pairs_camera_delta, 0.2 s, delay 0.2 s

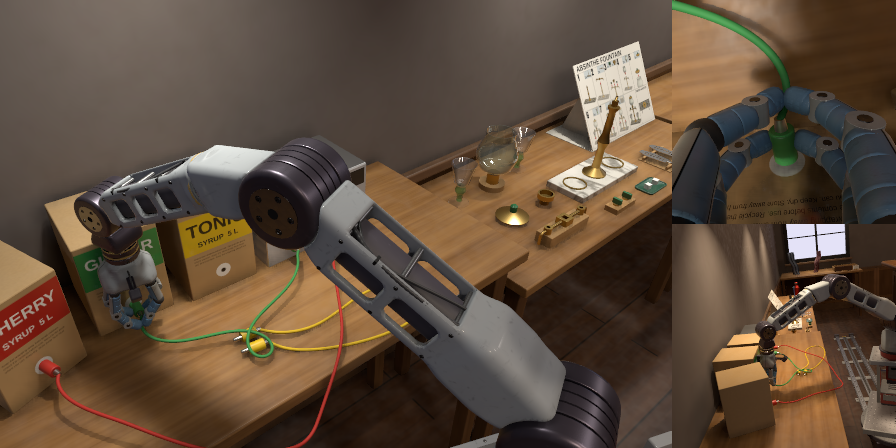R -367 168 1048, -3 78 62, -87 29 -39, 0, tips 18 -6 147, 18 7 146, -18 14 146, -18 -16 146. Base. Camera 1682, 0 -81 -58

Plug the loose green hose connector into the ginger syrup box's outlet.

position x=-7 y=-7 z=+7 rotation rx=+0.1 ry=-0.1 rz=+0.2 thumb thumb_x=+1 thumb_y=+36 thumb_z=-27 index index_x=+0 index_y=-46 index_z=-39 middle middle_x=+0 middle_y=-46 middle_z=-34 ring ring_x=+0 ring_y=+47 ring_z=-33 | base forward=+0 left=+0 turn_left=+0.0
